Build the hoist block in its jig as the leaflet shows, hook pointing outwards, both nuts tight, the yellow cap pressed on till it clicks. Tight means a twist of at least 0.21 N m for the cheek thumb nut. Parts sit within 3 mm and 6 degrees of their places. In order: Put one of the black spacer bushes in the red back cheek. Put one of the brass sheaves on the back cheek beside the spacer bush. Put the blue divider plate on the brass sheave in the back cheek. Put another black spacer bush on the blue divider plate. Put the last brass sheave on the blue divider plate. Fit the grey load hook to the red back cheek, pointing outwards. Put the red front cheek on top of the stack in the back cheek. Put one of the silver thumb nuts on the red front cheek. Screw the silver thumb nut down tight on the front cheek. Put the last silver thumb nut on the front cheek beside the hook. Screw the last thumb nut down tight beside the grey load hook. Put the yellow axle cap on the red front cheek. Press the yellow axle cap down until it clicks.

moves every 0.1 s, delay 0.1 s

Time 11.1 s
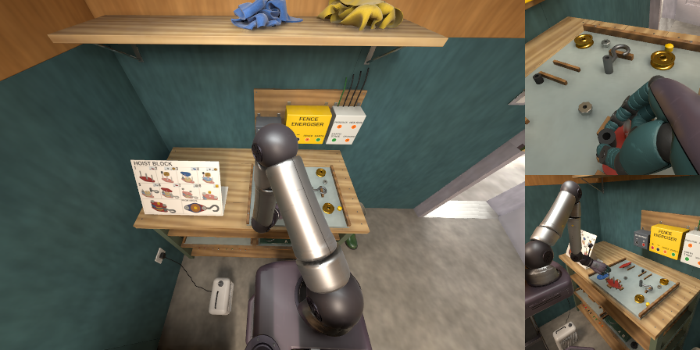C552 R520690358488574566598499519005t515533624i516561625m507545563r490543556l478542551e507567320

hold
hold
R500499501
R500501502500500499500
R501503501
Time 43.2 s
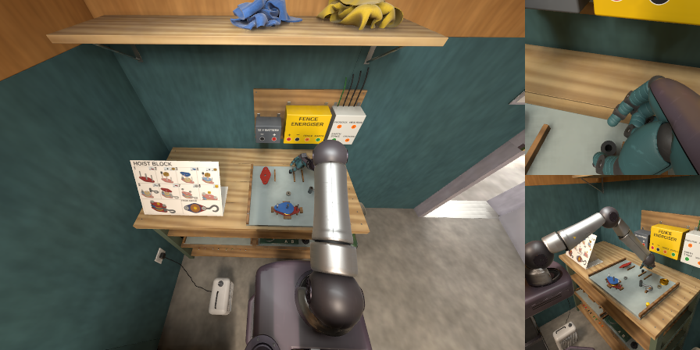C552 R544701424441581505509500600019t515523625i515571626m507543574r490540566l479539559e550595341

hold
hold
R500503499500500499500
R500506499
R500511499
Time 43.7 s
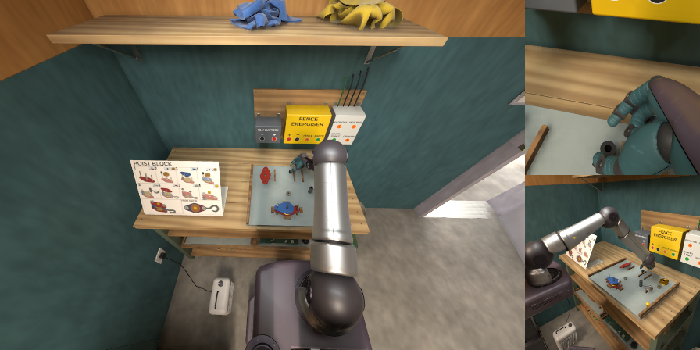C552 R544701425441581506510500600019t515523625i515571626m507543574r490540566l479539559e549595341

R501514499
R501516499
R501515499
R500513499
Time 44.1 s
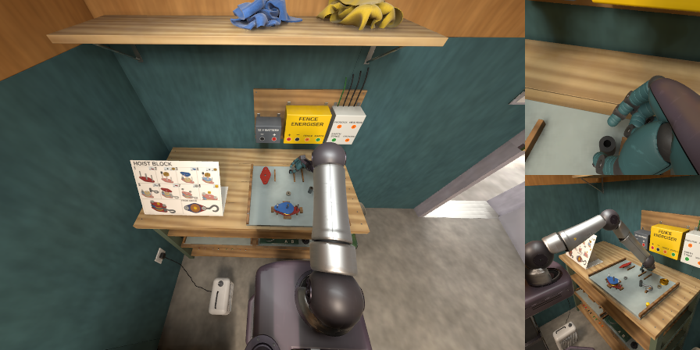C552 R544705425442581506510500600019t515523625i515571626m507543574r490540566l479539559e550598342

R500508499
hold
hold
hold
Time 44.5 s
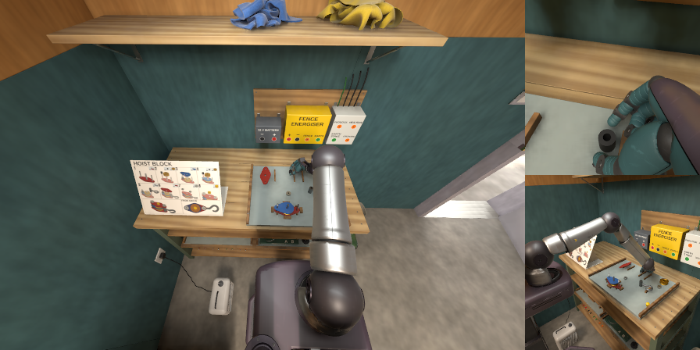C552 R544709425442581506510500600019t515523625i515571626m507543574r490540566l479539559e550601342

hold
Rt500513500i500487500
hold
Rt500507499i500492499
Rt501507498i501493498m500500499
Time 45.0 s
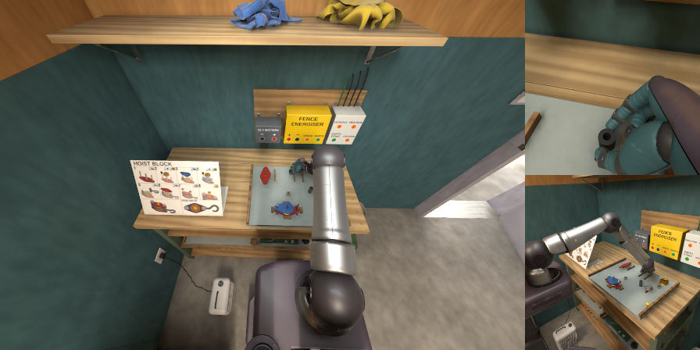C552 R544709425442581506510500600007t515531625i515562626m507543574r490540566l479539559e550601342

Rt501513495i502487495m500500497r500500497l500500498
Rt502519494i503483494l501500497
R500493498m500500497r500500497
R500480497i503483494m500500497r500500497l501501497
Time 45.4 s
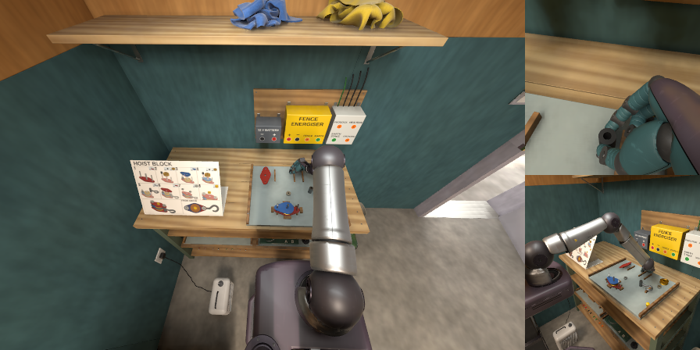C552 R544709425442581506510500600005t515533624i515561625m507543572r490540564l479539558e550601342

R495468486500497500500m500500497r500500497
R488459469500493500500m500500497r500500497l500500498
R481460450500489500500m500500497r500500497l500500498
R476466437500486500500
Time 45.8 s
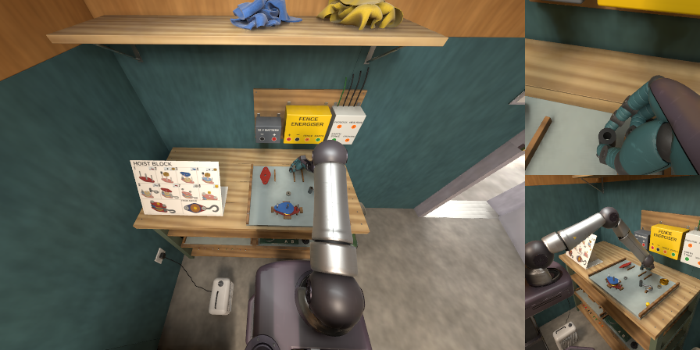C552 R543701421442581504507500600004t515533624i516561625m507544569r490540560l479540555e549593340

R473474429500484500500m500500497r500501497l500501498
R472480426500483500500
R471485424500483501500m500500497l500501498
R471488423500482501500
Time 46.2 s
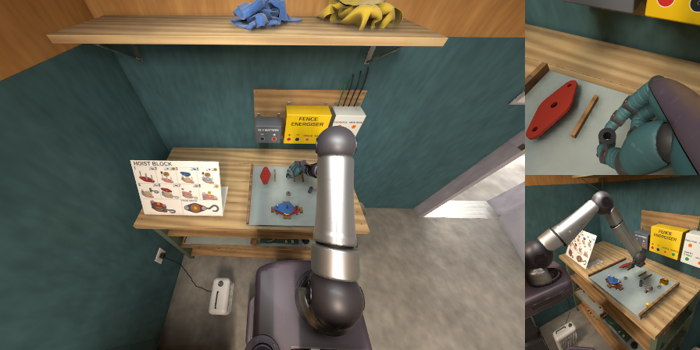C552 R535691400442581496492500600005t515533624i516561625m507544565r490541557l479541552e547577334

R470492423499482501500m500501498r500502499l500501499
R470494423499482500500
R473499431499484500500
R478504444500487500500
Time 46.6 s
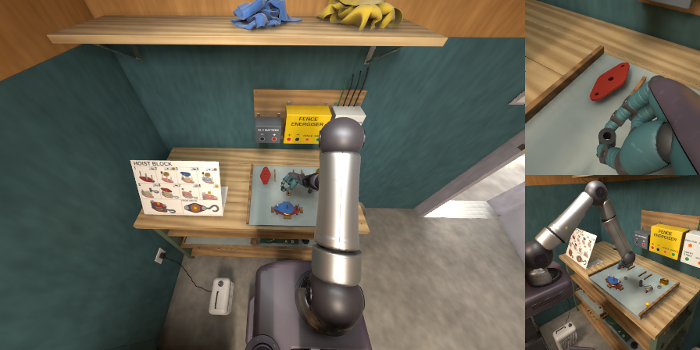C552 R525688375444581485473500596005t515533624i516561625m507545563r490542556l478542551e545568329

R486506462500491501500
R493505479
hold
hold
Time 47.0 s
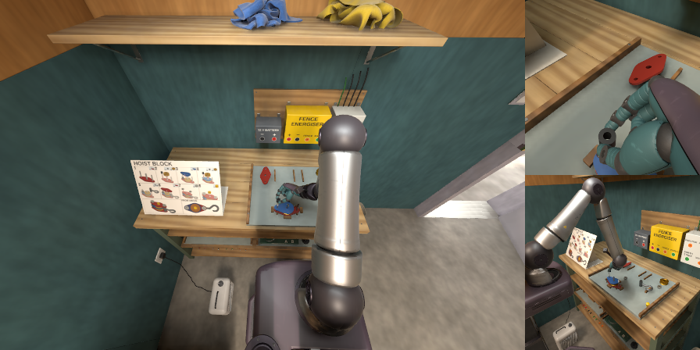C552 R520690361446581478462500593005t515533624i516561625m507545563r490542556l478542551e545566327

R500500498
hold
hold
R500500499499500499500
R500501499499500498500t503517494
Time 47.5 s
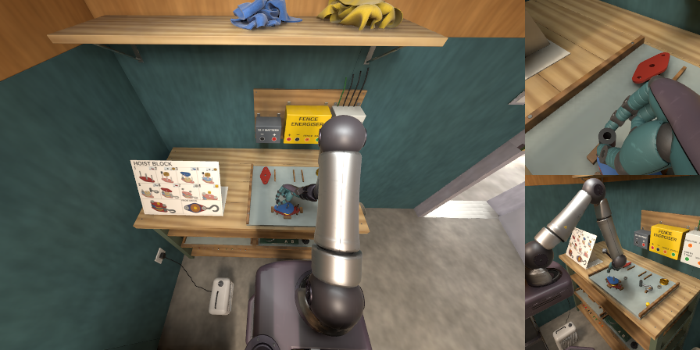C552 R520690360446581478462500592005t515533624i516561625m507545563r490543556l478542551e545566328

R500502499499500497500
R501505499
R501506499
R501507499
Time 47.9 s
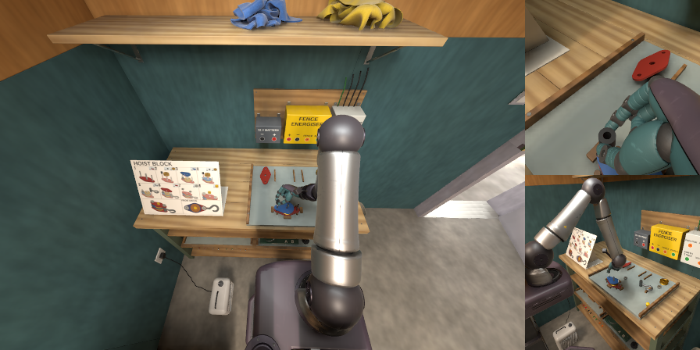C552 R520691360448582477462502592005t515533624i516561625m507545563r490543556l478542551e544566328

R500506499
R500506499
R500506499
R501507499
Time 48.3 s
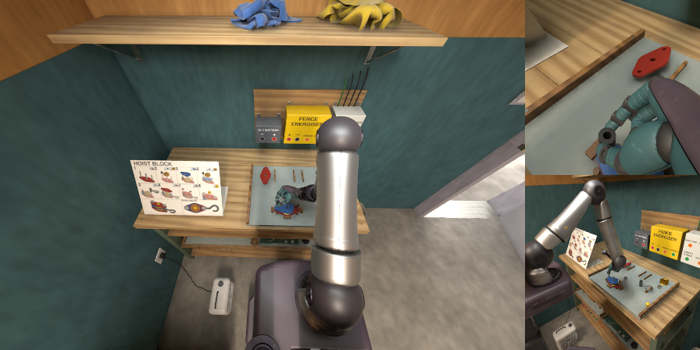C552 R520693360448582477462502592005t515533624i516561625m507545563r490543556l478542551e544568329

R501507499
R501507499
R500507499
R500507499
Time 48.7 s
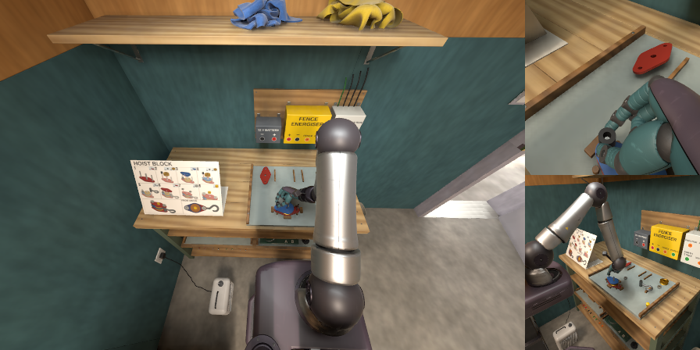C552 R520696360448582477462502592005t515533624i516561625m507545563r490543556l478542551e544570330

R500507499
R501506499
R501506499
R501507499
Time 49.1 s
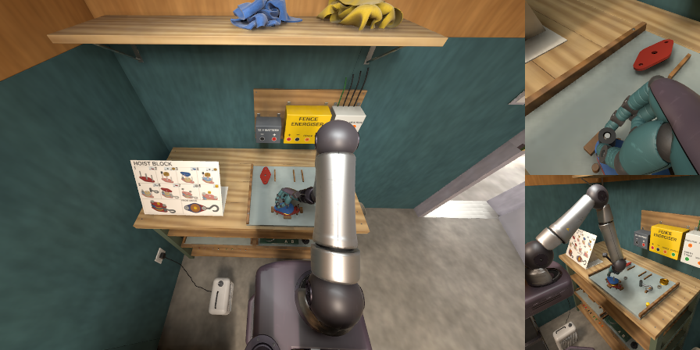C552 R520698360448582477462502592005t515533624i516561625m507545563r490543556l478542551e545572332

R500507499
R500507499
R500507499
R501507499
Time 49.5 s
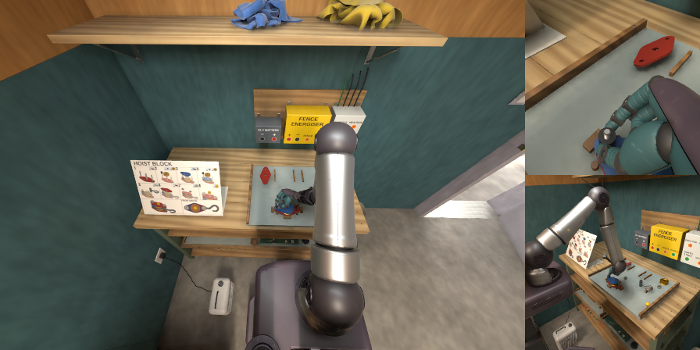C552 R520700360448582477462502592005t515533624i516561625m507545563r490543556l478542551e545574333

R501506499
hold
R500502499
hold
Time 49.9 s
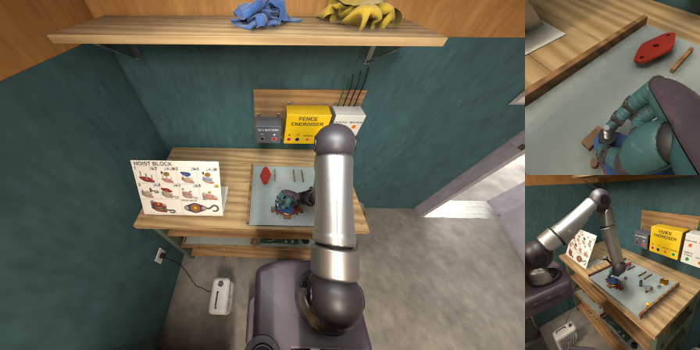C552 R520702360448582477462502592005t516533624i516561625m507545563r490543556l478542551e545576334

hold
R500499499
hold
hold
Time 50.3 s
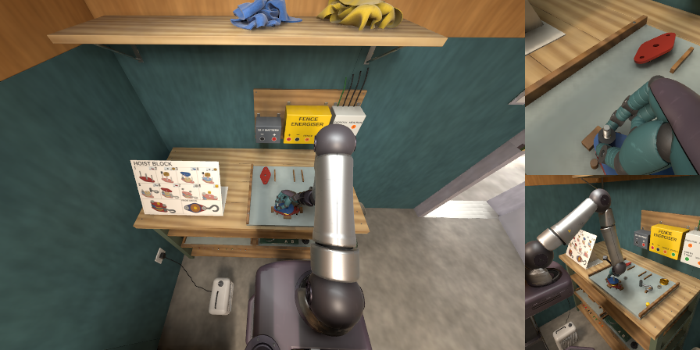C552 R520702360448582477462502592005t516533624i516561625m507545563r490543556l478542551e545576334

hold
hold
hold
Rt502512496i502488496
Rt500503499i500496499
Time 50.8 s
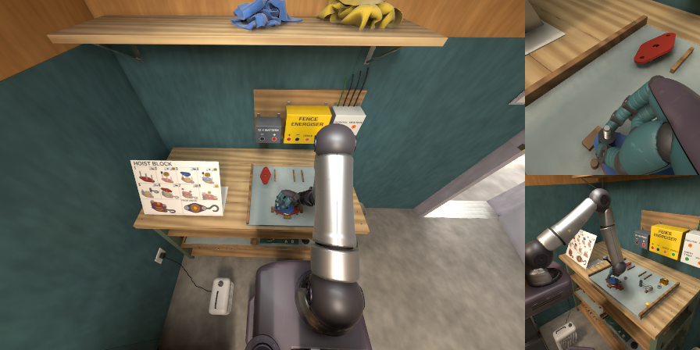C552 R520702360448582477462502592005t516533624i516561625m507545563r490543556l478542551e545576334

R500499499t500499500i500501500
R500496499t500497500i500504500
R501485499t500495500i500505500m500500501
R503473501500501500500t500482500i500518500m500500502r500498503l500499501
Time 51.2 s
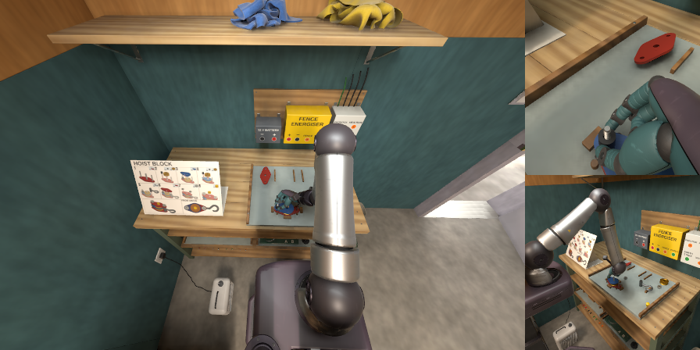C552 R520702360448582477462502592009t515530624i516564626m507545563r490543556l478542551e545576334

R516469512500506500500t500473500i500526500m500499506r500498506l501498505
R532472525501513499500t500478500i500521500m499500506r500498505l500498504
R548482538501519498500m499500506l501498504
R557490546501523498500m500500506r500500502l501498503
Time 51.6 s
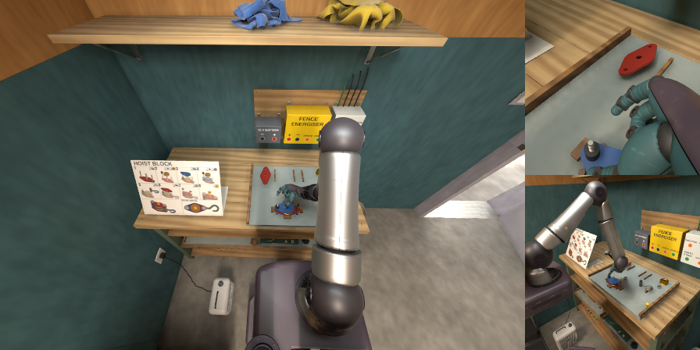C552 R525693365447583481469502595046t515505625i516589626m506544569r490540561l478540555e546569329

R560497549501524498500r500500502
R562500551501525497500i499500500r500500502l500500502
R562501551501525497500m500500501r500500502
R562502551501526497500r500500502
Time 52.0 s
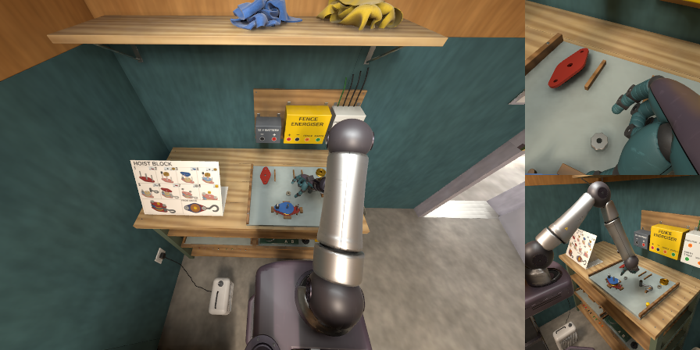C552 R544692382446584496496502600049t515503624i515590626m507544574r491540564l479538558e551570329

R562503551501526497500l500501501
R562504552500526496500
R561505552500526496500r499500501
R561505552500526496500l500500501
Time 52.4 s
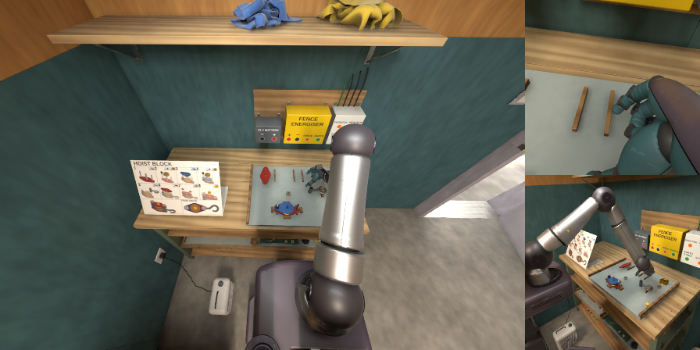C552 R564693399450586511524501597049t515503624i515590626m507544574r491540565l479539559e555575331

R560508551500525497500
R558510549500525497500
R547515540500520497500
R533518529500515498500
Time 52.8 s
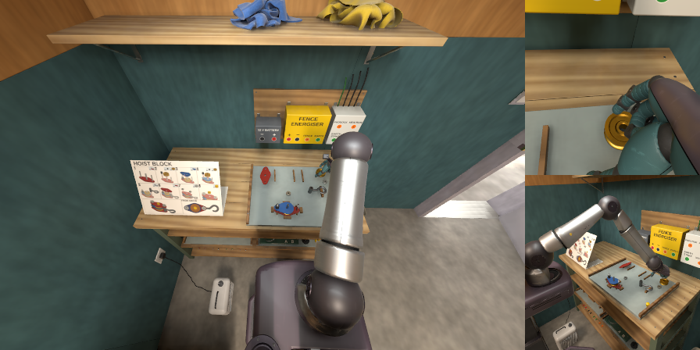C552 R584696416458587523549501587049t515503624i515590626m507544574r490540566l478539560e559583335

R518515516e501524509
Re499515506
R502503502500502499500
hold
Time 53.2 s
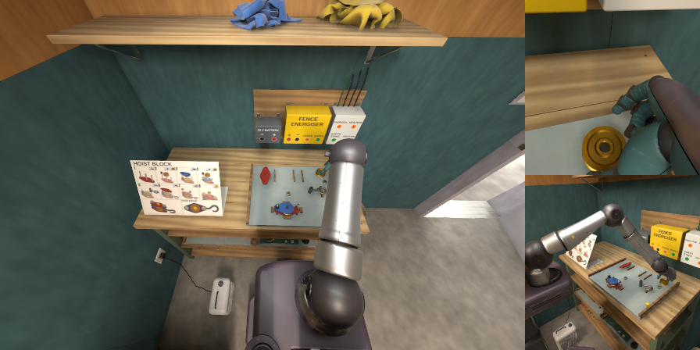C552 R590701422461588527558500582049t515503624i515590626m507544574r490540566l478539560e560591337

hold
hold
R500502500
R500506500
R499511500
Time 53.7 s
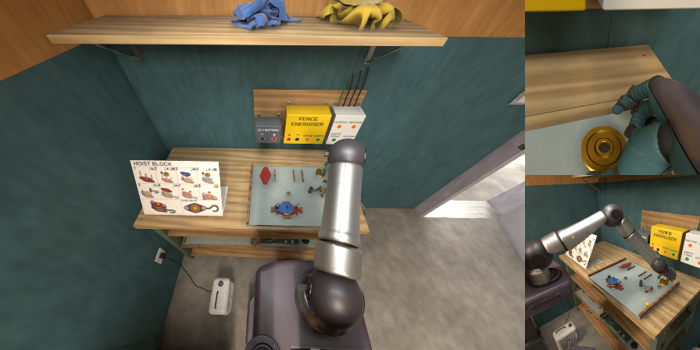C552 R590701422462588527558500581049t515503624i515590626m507544574r490540566l478539560e560591338

R499514499
R499516499
R500515498
R500512499
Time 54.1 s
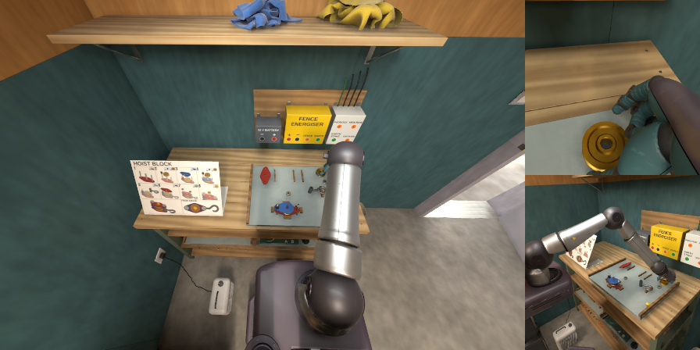C552 R590705423462588527558500581049t515503624i515590626m507544574r490540566l478539560e560595339

R500509499
hold
hold
hold
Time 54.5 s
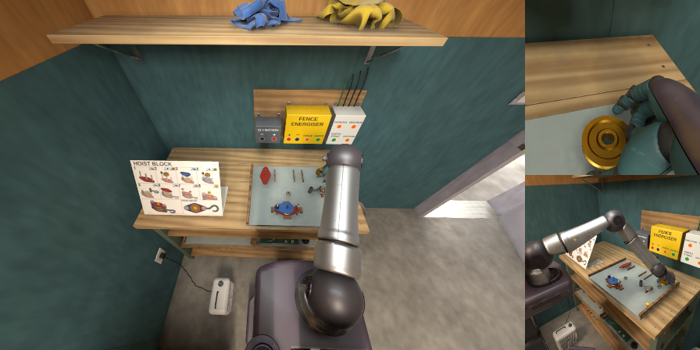C552 R590709423462588527558500581049t515503624i515590626m507544574r490540566l478539560e561598339

hold
Rt499506500i500496500
Rt499512500i500490500
Rt500511500
Rt500510500i500490500
